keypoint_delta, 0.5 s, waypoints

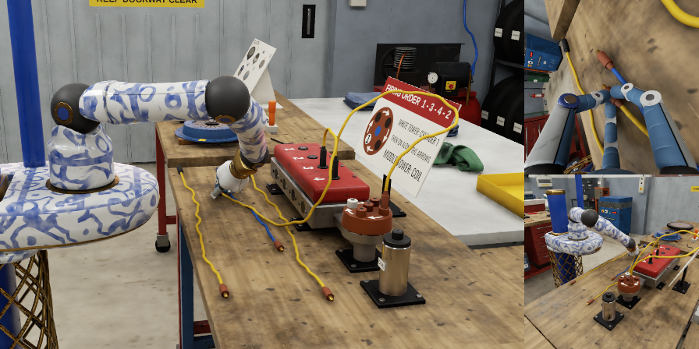R -107 603 1671, -39 64 66, 33 77 -55, 9, tips 0 -11 144, 14 -1 143, -11 5 144. Base. Camera 1437, 1 31 95, 100 -2 0

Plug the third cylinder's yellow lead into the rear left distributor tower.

R498502502496485512509517488t500489503i507512504m491508503 B500500500
